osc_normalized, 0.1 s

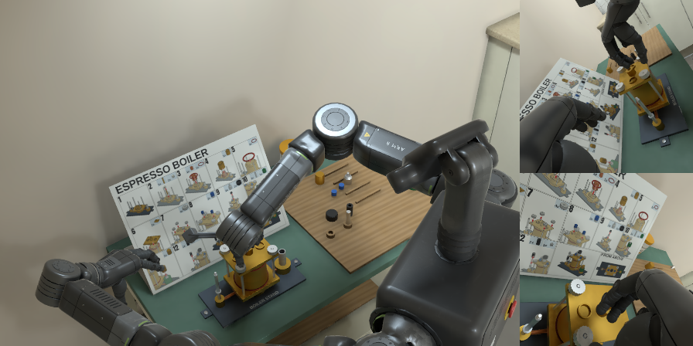R 475 -6 189, 2 -3 -100, 54 -84 3, 30, tips 15 25 125, 24 70 125, 6 69 125, -10 40 66, -21 39 59. L 597 195 208, -4 -28 -96, 10 95 -28, 96, tips 15 12 123, 21 -106 124, 4 -106 125, -13 -107 122, -28 -104 102. Base. Camera -147 727 1281, 45 -60 -66, -83 -56 -6

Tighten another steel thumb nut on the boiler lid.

[-0.030, -0.075, -0.012, 0.001, -0.003, 0.185, 0.38, 0.000, 0.000, 0.000, 0.000, 0.000, 0.000, 0.000, 0.000, 0.000, 0.000, 0.000, 0.000, 0.000, 0.000, 0.000, -0.002, 0.001, 0.001, 0.000, 0.000, 0.000, -1.00, 0.000, 0.000, 0.000, 0.000, 0.000, 0.000, 0.000, 0.000, 0.000, 0.000, 0.000, 0.000, 0.000, 0.000, 0.000, 0.000, 0.000, 0.000]
